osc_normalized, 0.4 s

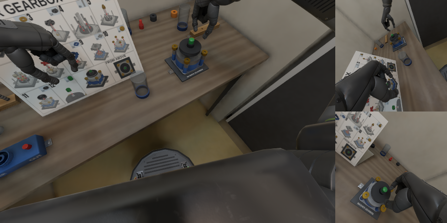R 508 -217 174, 0 0 -100, 90 43 0, 17, tips 15 24 125, 15 70 126, 6 43 74, -10 40 66, -22 39 60. L 378 188 198, 1 0 -100, -59 81 -1, 21, tips 15 -21 125, 15 -72 126, 6 -43 74, -10 -40 66, -21 -39 60. Base. Head -12 59. Camera 118 -14 450, 39 -11 -91, -20 -98 3

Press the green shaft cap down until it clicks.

[-0.028, -0.120, 0.051, 0.000, 0.000, -0.028, 0.48, -0.001, -0.045, 0.000, 0.001, 0.040, -0.001, 0.000, 0.000, 0.000, 0.000, 0.000, 0.000, 0.000, 0.000, 0.000, 0.002, 0.001, -0.001, 0.000, 0.000, 0.000, 0.56, 0.000, 0.000, 0.000, 0.000, 0.000, 0.000, 0.000, 0.000, 0.000, 0.000, 0.000, 0.000, 0.000, 0.000, 0.000, 0.000, 0.000, 0.000, 0.000, 0.000]
